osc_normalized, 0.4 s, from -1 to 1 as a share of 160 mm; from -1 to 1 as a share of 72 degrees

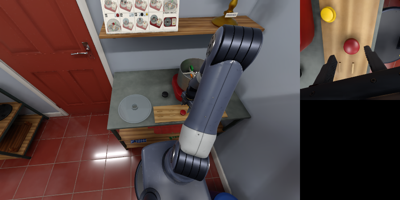R 399 -144 86, -1 0 -100, -94 -33 1, 58. Base. Camera 13 145 773, 57 -6 -82, -11 -99 0

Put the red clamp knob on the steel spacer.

[-0.023, 0.012, -0.076, 0.000, 0.000, 0.000, -0.06, 0.000, 0.000, 0.000]
